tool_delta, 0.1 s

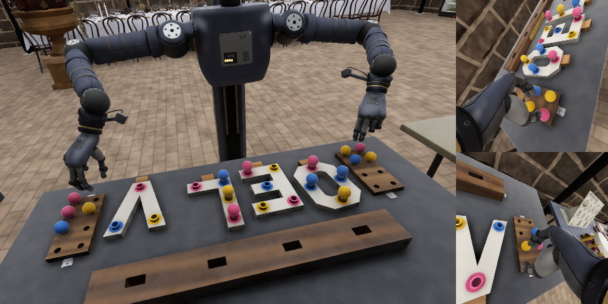R -408 449 536, 0 100 0, -40 0 -92, 39, tips 15 20 124, 24 74 125, 7 74 125, -10 40 66, -21 40 59. L 416 451 719, 0 100 0, 48 0 88, 39, tips 14 -20 124, 24 -74 126, 6 -74 125, -10 -40 66, -22 -39 60. Base. Camera 553, -3 57 82, 100 6 0

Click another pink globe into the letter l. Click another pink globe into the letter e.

R452520504499499511501t500500500i500501500r500500500l499500499 L490514508500500506501t500500500m500500500r500500499l500500500 B500500500
